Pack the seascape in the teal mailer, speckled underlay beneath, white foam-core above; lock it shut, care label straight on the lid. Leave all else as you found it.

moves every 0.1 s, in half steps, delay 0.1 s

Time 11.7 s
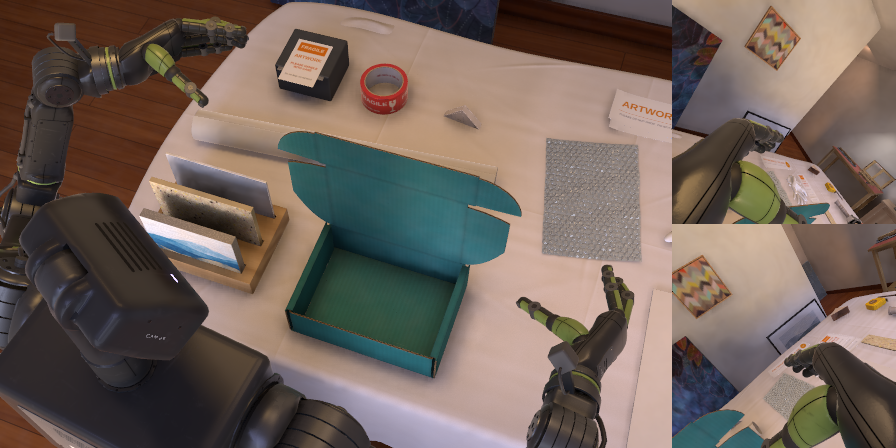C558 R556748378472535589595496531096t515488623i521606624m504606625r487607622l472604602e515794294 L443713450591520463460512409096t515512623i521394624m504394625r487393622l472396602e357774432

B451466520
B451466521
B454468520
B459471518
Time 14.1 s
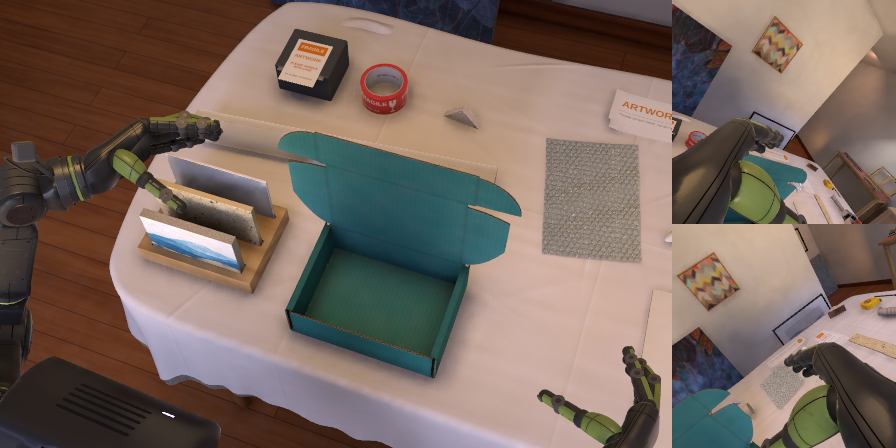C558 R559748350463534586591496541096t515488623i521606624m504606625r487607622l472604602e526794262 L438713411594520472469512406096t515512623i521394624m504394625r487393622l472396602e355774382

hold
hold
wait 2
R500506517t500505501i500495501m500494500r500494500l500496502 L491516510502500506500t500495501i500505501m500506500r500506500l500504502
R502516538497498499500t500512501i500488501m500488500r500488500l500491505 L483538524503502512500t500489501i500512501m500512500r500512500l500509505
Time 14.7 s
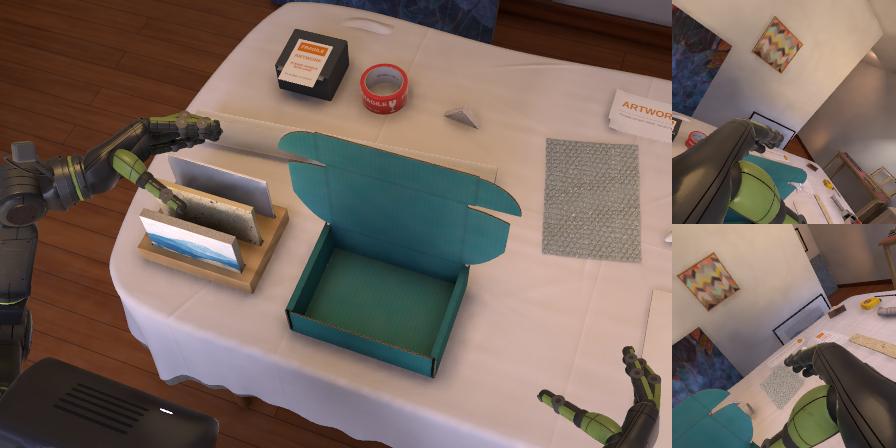C558 R559748350463534586591496541096t515488623i521606624m504606625r487607622l472604602e526794262 L438713410594520472469512406096t515512623i521394624m504394625r487393622l472396602e355774382

R504526561496498500500i500486501m500488500r500488500l500492504 L477558539503502518500t500489501i500514501m500512500r500512500
R506534575493498498500t500513500i500489500m500488500r500488500l501494503 L473570547504502522500t500487500i500512500m500512500r500512500l500506503
R506536581493496498500t500512500i500489500m500488500r500488500l501492503 L470578550506502526500t500488500i500511500m500512500r500512500l501508503
R507536583493496498500t500513500i500489500m500488500r500488500l500492502 L470578550506502526500t500488500i500511500m500512500r500512500l501510502
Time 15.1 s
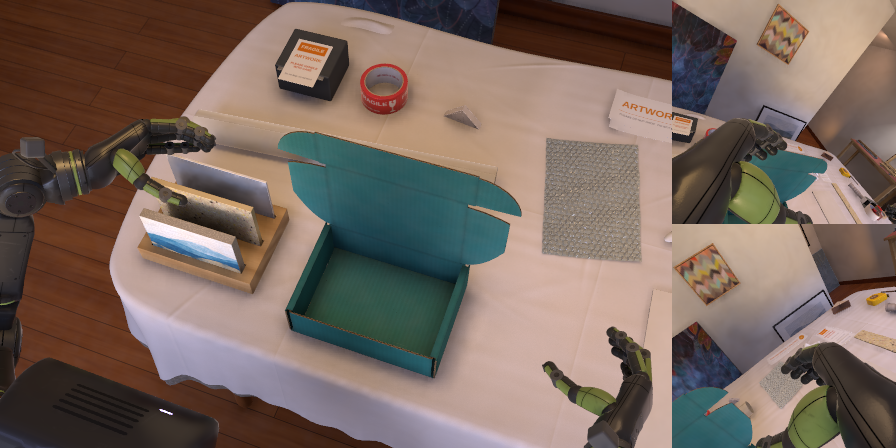C558 R560753362462537584591497542076t515501624i521591626m504593625r488593622l472596607e529794267 L434725418590532472467511406076t515499624i521409626m504407625r488407622l472404607e350775379

R507538583495498498500t500513500i500489500m500488500r500488500l500490502 L470578550508502525500t500487500i500511500m500512500r500512500l500511502
R507538583495498498500t500511500i500489500m500488500r500488500l500487500 L470580550508502525500t500495500i500501500m500501500r500505500l500508500
R507538585493498498500t500499500i500499500m500499500r500494500l500491500 L470580550506502526500t501482498i500508499m500504499r500505500l500507500
R507536585493498498500t501509499i500494499m500497499r500495500l500492500 L470578550506502526500t500498500i500503500m500504500
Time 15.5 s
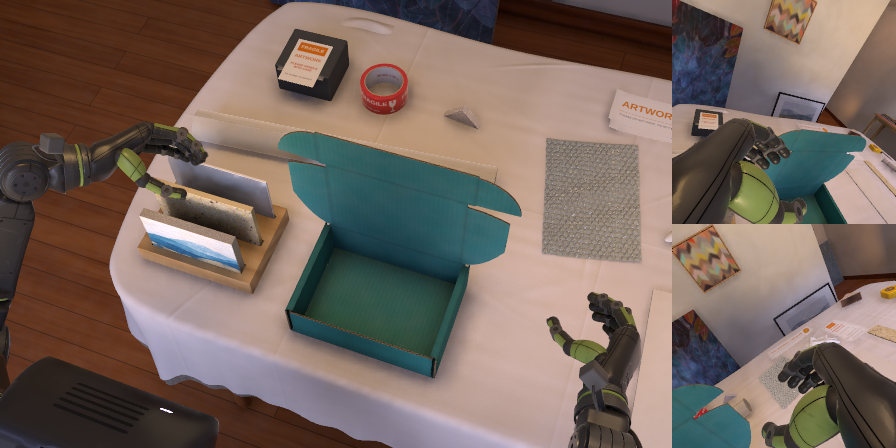C558 R561762380459542581589498545046t515516624i521577626m504577625r488577622l472583609e533793277 L427743429582550472463508408049t515485624i521421626m504420625r488421622l472417609e346775377

R507536579496498500500t500502500i500496500m500496500 L472578550506502526500t500495500i500505500m500503500
R507532572496498500500t500504500m500495500l500497500 L472578550506500526500t499505500i500499500m500502500
R505524556496498500500t500504500i500497500m500499500 L472578550508500525500t500503500m500501500
R502516538497500499500t501520496i500490498m500496499 L472578550508502527500i500499500
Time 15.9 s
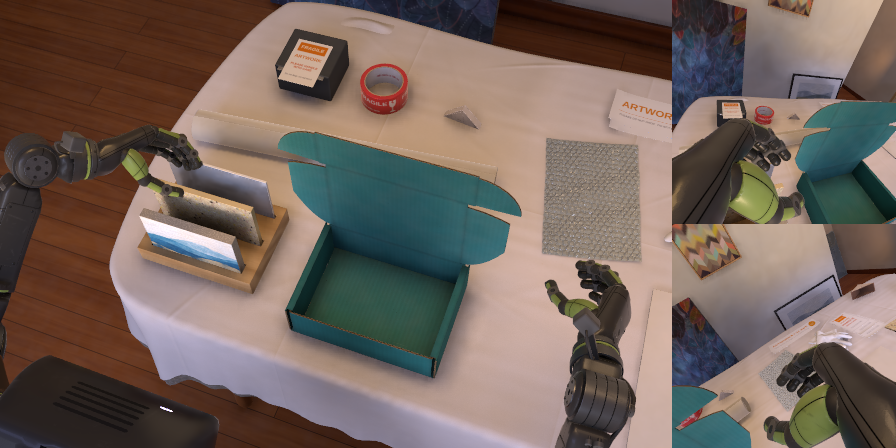C558 R563770398458546578588500548037t515520624i521572626m504573625r488573622l472575609e534792290 L421761441570566473460504408040t515479624i521425625m504423625r488423622l473421609e345774377

R502508516t500506499i500497499m500498499 L474578549506502526500
R501500504t499496500i500503500m500499500 L476576548505502524500
R499498498500500500500t499489502i500506501m500501501 L484570543505500517500
L496560534504500511500
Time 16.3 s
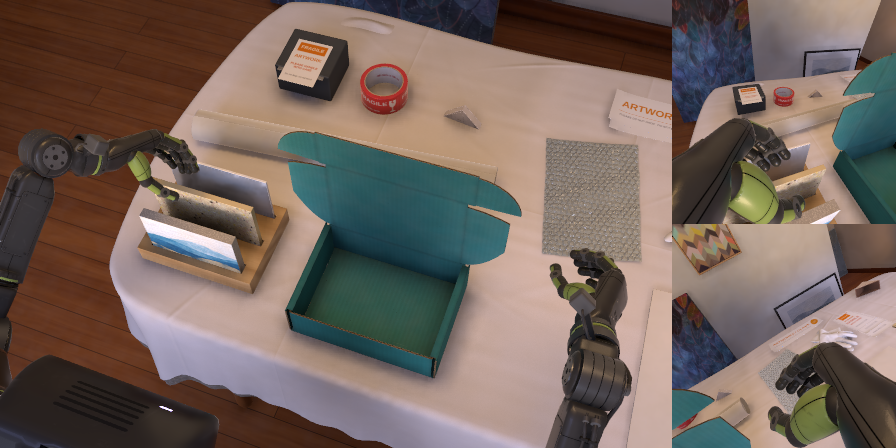C558 R563773404458547578588500548025t515529623i521568625m504571624r488573622l472574609e534791294 L414780452556579474458500409043t515482624i521424625m504424625r488423622l473421609e348772380

L504550526
L506538521
L504520509
L501506502
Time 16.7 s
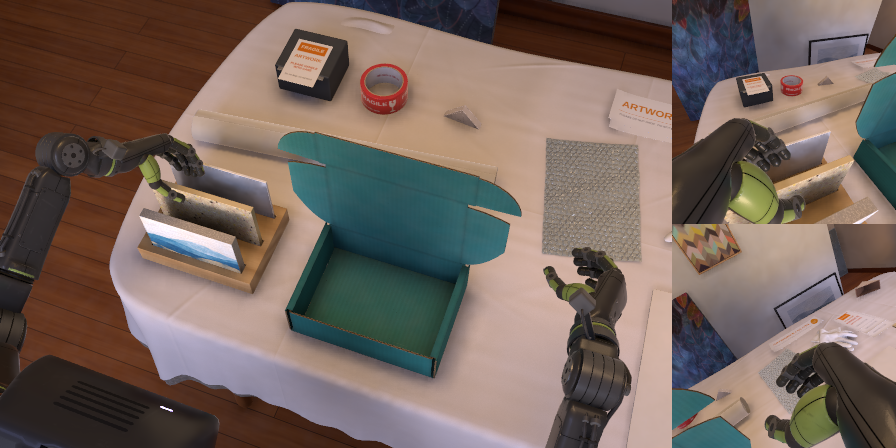C558 R563773404458547577588500548035t515522624i521571625m504572625r488573622l472574609e534791294 L414791459552582475457500410043t515482624i521424625m504424625r488423622l473421609e352774382

hold
hold
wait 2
R499496498 L500496496
L500494496
